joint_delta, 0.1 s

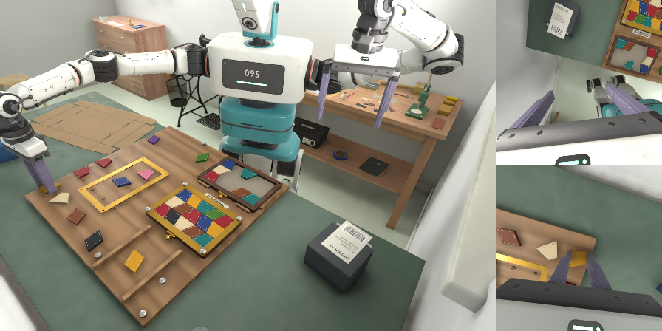R joints 98 46 -104 41 -80 90 9, 573 -498 29, 0 0 -100, -25 -97 0, 38. L joints 142 62 -102 109 126 -114 53, 330 300 261, 0 0 -100, 0 -100 0, 128. Torso joints 345. Base. Camera 1022 230 602, -76 -21 -61, -28 96 2

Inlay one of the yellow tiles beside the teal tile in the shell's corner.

R533513501560492526527497 B500500500
